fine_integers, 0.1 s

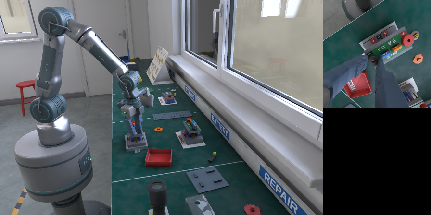R 459 -35 94, 6 7 -100, 55 83 9, 24. Base. Camera 647 -1026 629, -7 92 -39, 100 5 -5
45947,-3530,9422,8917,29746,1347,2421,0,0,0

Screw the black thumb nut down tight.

46049,-4343,9502,16096,26331,1154,1829,13,-23,-2
